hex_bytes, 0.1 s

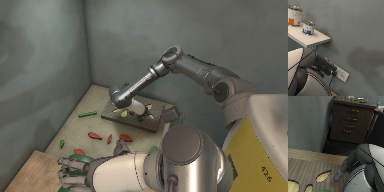R 76 965 870, 22 90 38, 88 -1 -47, 25, tips 14 21 134, 17 77 136, 7 47 79, -11 44 71. L -68 410 251, -43 60 68, 84 0 54, 104, tips 9 10 133, 25 -112 135, 6 -113 135, -11 -113 131. Camera 1039, 6 69 72, 100 -9 0

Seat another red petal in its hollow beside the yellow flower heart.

72179C76C8277CD7CECB88008008008008008007FF7FF80C800800800800800800800800800000800800800800800800800800800800800800
